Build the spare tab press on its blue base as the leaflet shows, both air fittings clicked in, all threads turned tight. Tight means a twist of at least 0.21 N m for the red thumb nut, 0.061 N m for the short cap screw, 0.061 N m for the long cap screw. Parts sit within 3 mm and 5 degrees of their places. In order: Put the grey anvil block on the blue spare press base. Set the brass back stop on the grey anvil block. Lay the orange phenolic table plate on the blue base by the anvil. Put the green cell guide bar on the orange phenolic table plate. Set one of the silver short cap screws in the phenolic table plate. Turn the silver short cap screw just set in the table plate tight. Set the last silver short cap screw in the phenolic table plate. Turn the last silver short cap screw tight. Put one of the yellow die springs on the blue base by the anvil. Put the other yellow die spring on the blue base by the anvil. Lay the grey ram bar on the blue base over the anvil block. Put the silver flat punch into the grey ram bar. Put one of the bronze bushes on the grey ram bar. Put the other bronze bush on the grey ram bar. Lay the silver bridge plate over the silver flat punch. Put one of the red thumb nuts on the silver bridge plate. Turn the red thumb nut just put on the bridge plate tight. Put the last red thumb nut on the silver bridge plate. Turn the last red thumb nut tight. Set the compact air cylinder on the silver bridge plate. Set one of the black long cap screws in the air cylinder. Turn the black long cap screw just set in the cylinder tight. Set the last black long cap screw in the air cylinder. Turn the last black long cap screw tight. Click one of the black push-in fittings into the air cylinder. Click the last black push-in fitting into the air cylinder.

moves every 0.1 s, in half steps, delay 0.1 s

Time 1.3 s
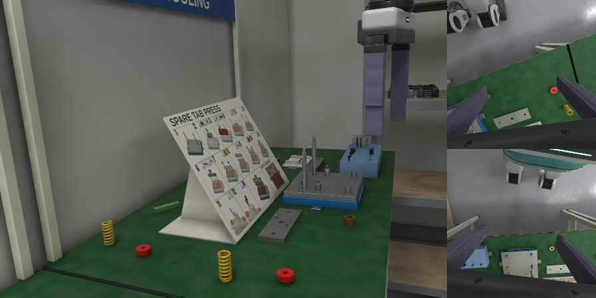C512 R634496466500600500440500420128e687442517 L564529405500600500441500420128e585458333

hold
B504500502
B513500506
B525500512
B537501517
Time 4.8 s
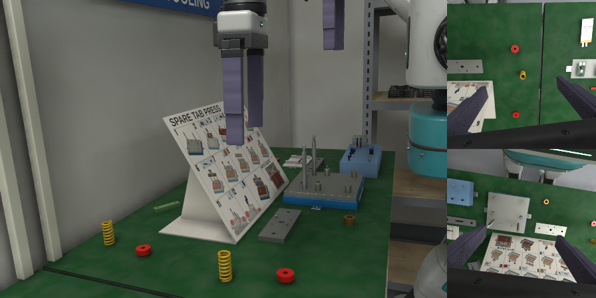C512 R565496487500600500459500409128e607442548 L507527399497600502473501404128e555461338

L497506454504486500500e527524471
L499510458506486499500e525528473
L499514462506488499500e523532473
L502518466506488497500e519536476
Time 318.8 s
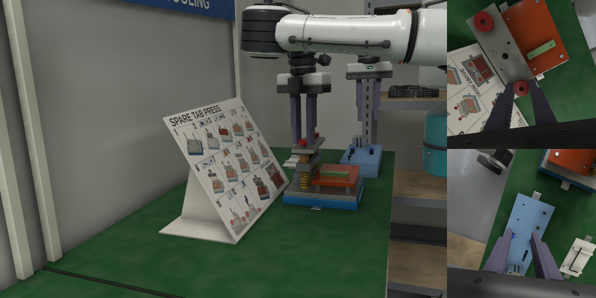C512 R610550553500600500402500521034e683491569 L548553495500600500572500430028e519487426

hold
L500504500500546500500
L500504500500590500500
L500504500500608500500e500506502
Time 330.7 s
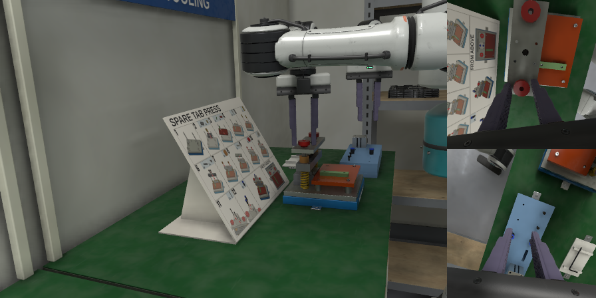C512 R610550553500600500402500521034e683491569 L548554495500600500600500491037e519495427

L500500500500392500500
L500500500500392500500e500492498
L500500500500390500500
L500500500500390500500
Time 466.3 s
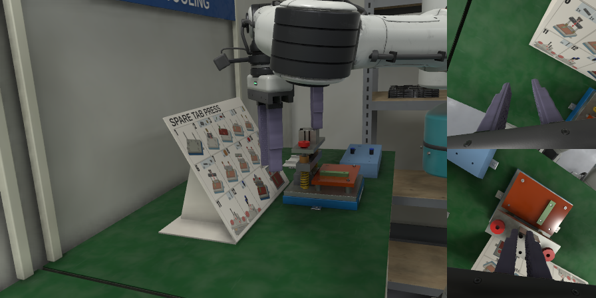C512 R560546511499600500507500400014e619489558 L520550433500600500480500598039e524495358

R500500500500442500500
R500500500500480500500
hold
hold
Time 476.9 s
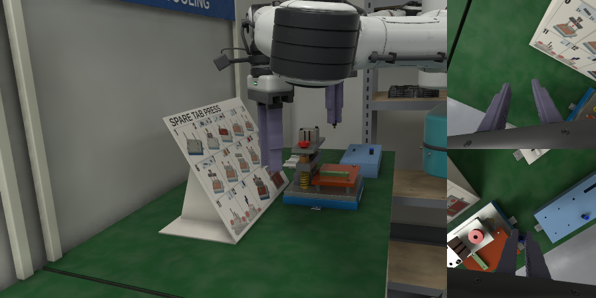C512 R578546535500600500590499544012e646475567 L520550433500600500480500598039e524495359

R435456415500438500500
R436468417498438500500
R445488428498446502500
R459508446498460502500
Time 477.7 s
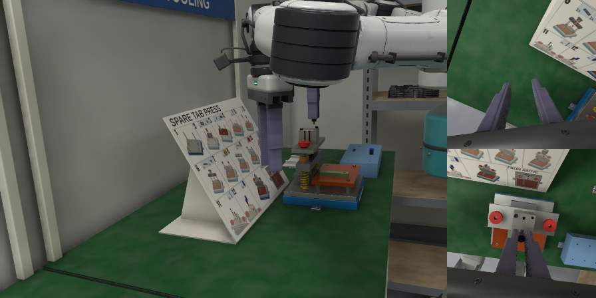C512 R558539508500600500541500591012e618472553 L520550433500600500480500598039e524495359

R500502500
hold
hold
hold
R500504502
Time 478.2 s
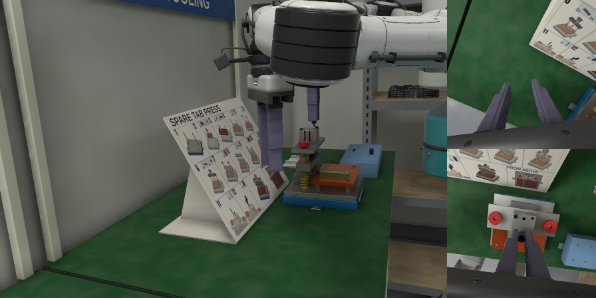C512 R558540508500600500541500591012e618473553 L520550433500600500480500598039e524495359

R500506502500502500500
R500508502e500496498
R500510500
R500508500
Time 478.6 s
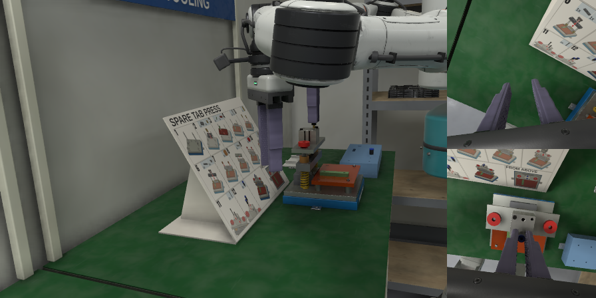C512 R558542508500600500542500591012e618473553 L520550433500600500480500598039e524495359

R500508500
R500508500
R500508500
hold
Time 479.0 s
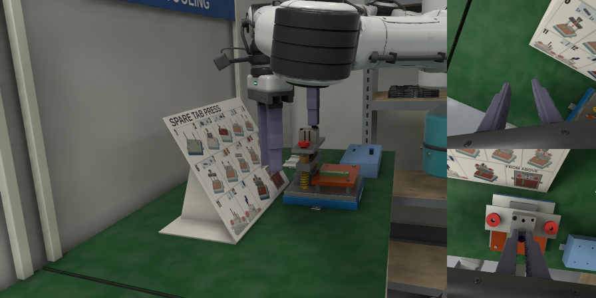C512 R558543508500600499541500591012e618473553 L520550433500600500480500598039e524495359

hold
hold
R500504500
R500510500
R500514500
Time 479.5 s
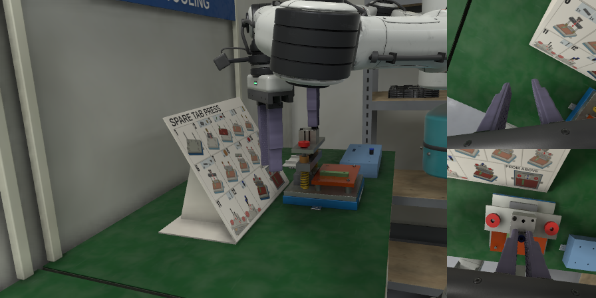C512 R558544508500600499541501591012e618474553 L520550433500600500480500598039e524495359

R500520500
R500524500
R500526500
R500528500
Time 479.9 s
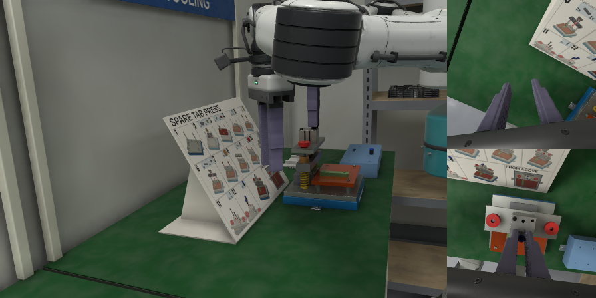C512 R558544508499600500542500591012e618474553 L520550432500600500480500598039e524495359

hold
R500528500
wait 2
R500518500
R500508500
R500500500
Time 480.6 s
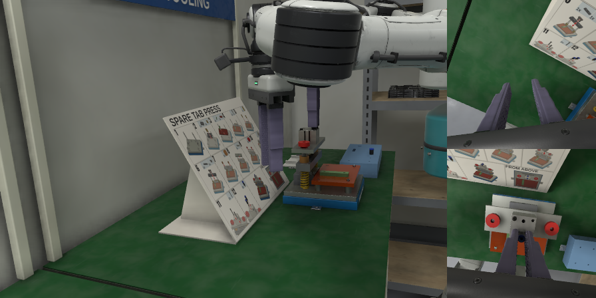C512 R558544508500600500542500591012e618474553 L520550432500600500480500598039e524495359

R500494500
R500492500
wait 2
R500500500
hold
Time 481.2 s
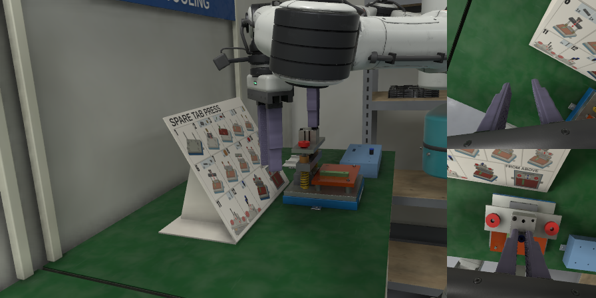C512 R558544508500600499541501591012e618474553 L520550433500600500480500598039e524495359

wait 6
R500500500500500500511
hold
hold
hold
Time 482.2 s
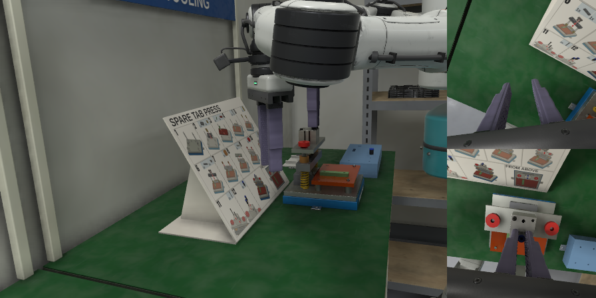C512 R558544508500600499542501591012e618474553 L520550433500600500480500598039e524495359

hold
hold
R500496500
R500482500
R500470500
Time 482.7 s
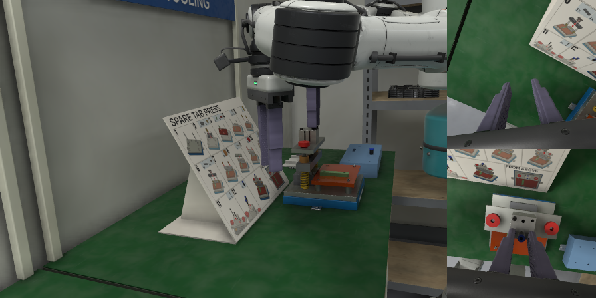C512 R558544508500600499542501591023e618474553 L520550433500600500480500598039e524495359

R500466498
R500472500
R500484500502500498500
hold
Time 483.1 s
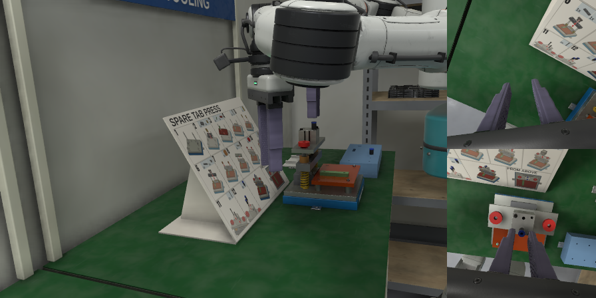C512 R558537508500600500541501591023e619471552 L520550433500600500480500598039e524495359

hold
hold
R514502512500500500506
R530504529
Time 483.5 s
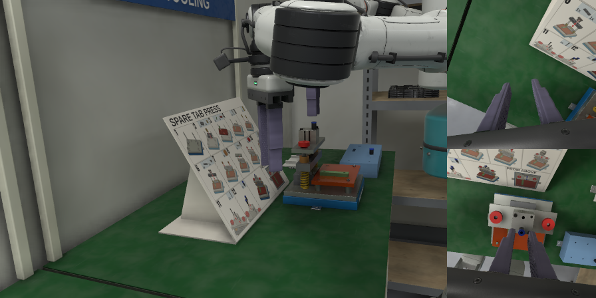C512 R558537508501600500541500591023e618470552 L520550433500600500480500598039e524495359

R552510550
R572518564
R581532573
R584544577500500500500
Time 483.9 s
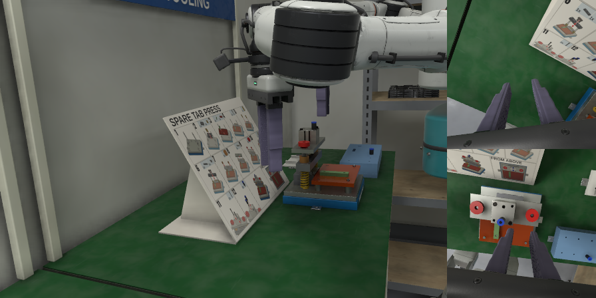C512 R568539518500600500541500591029e630472560 L520550433500600500480500598039e524495358

R583552575
R581554575e604534530
R581554575e605534520
R583552575e610534511
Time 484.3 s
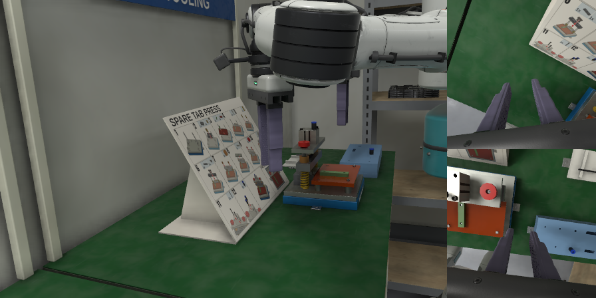C512 R586550535499600500541500591029e653480570 L520550433500600500480500598039e524495358

R583552575
R581552575
R579552571
R572548566
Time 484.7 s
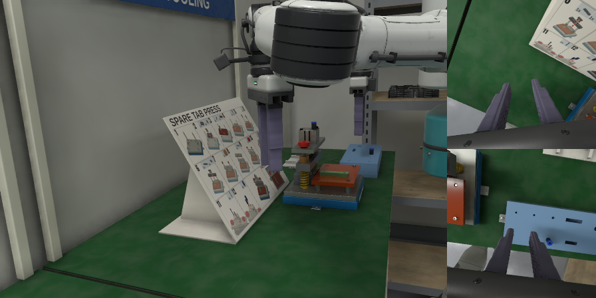C512 R605561551500600500541501591029e677489570 L520550433500600500480500598039e524495358

R554536550
R536522532
R516510516500500500500
hold
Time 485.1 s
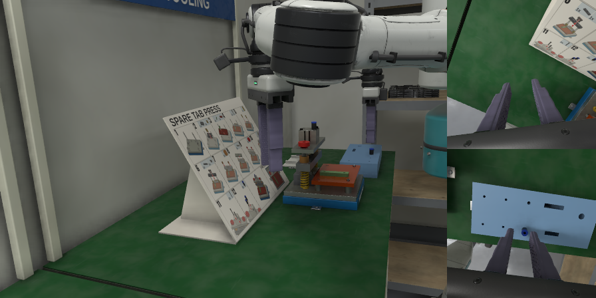C512 R617569562500600500541500591029e692494566 L520550433500600500480500598039e524495358

R500500500
hold
R500502500
R500510500
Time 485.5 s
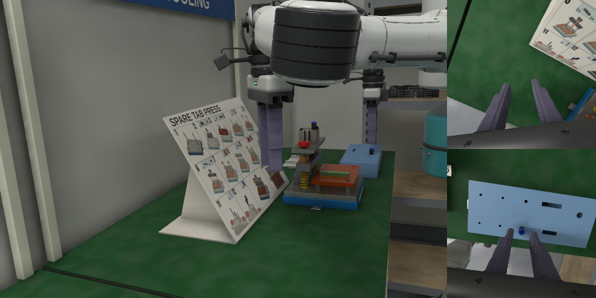C512 R617570563500600499541501591029e692494566 L520550433500600500480500598039e524495359

R500518500502500500500
R500528500
R500532500
R500528500
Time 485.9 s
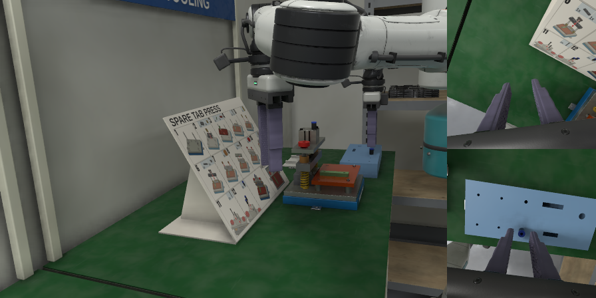C512 R617574563500600500541500591029e692495566 L520550433500600500480500598039e524495359

R500518500
R498508500
hold
hold
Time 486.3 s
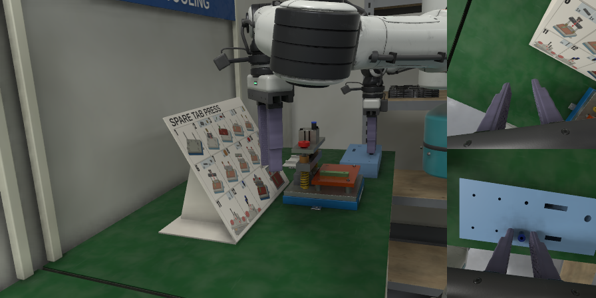C512 R617578563500600500541500591029e691496567 L520550433500600500480500598039e524495359

R500500500500498498470
hold
R500500500500500500500
hold
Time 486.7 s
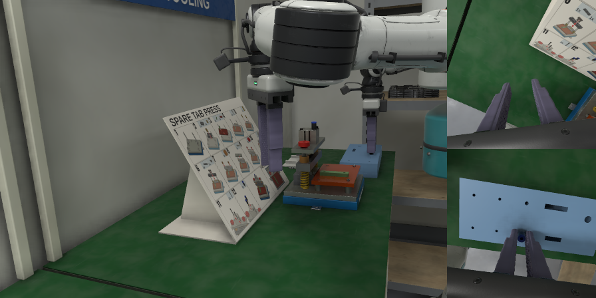C512 R617578563501600500541499591013e690496567 L520550433500600500480500598039e524495359

hold
R500490500
R500476498
R493456493
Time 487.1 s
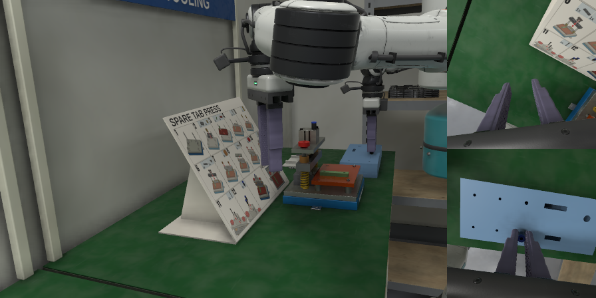C512 R617576563500600500541500591012e691496567 L520550433500600500480500598039e524495359

R482442486
R460442471e459474513
R440446453e430464518
R424450441e410462519
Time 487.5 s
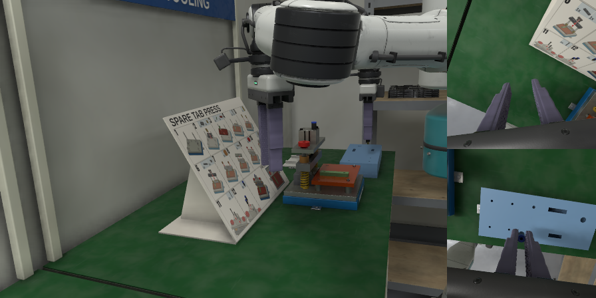C512 R611565558500600501541499591012e687492568 L520550433500600500480500598039e524495359

R418452435e399466514
R416452436
R416454434
R416454434
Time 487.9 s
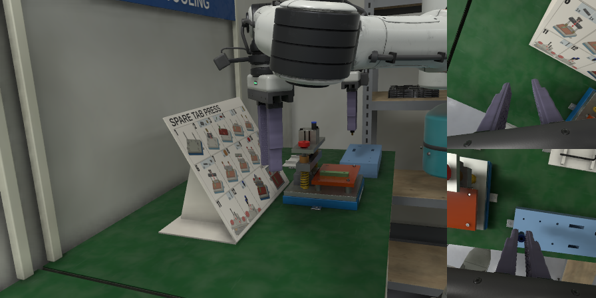C512 R593554544501600501541499591012e666484571 L520550433500600500480500598039e524495359

R416454434
R417454433e404464471
R417454433e407462463
R416452436
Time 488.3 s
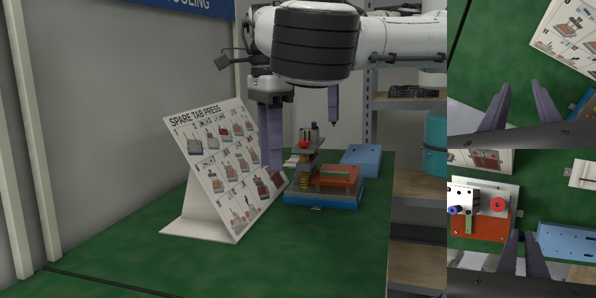C512 R575544529501600501541499591012e643477566 L520550433500600500480500598039e524495359

R416456436
R422468439
R429482444
R451504462
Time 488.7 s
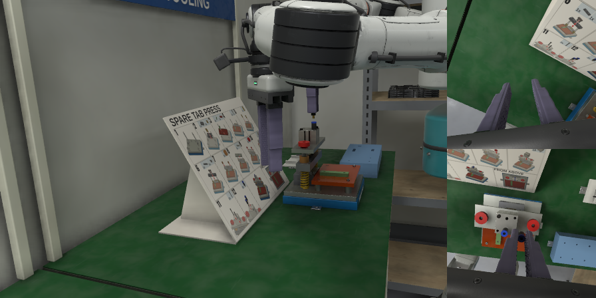C512 R557535515501600500541499591012e623471555 L520550433500600500480500598039e524495359

R471522477
R487526491
R496520498
R500510502
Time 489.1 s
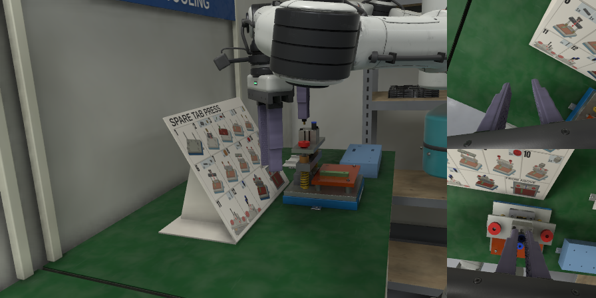C512 R552539510501600500541499591012e615472550 L520550433500600500480500598039e524495359

hold
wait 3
R500502500
R498506500
R498508500
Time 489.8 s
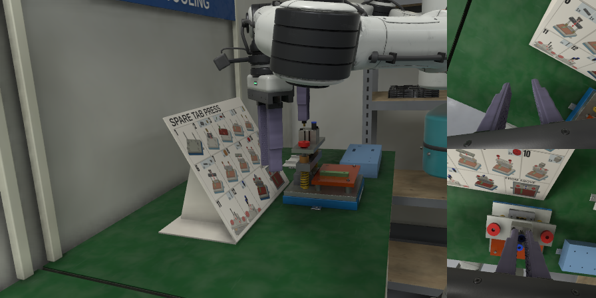C512 R552540511500600500541500591012e615473551 L520550433500600500480500598039e524495359

R500508500
R500508500
R500510500
R500510500
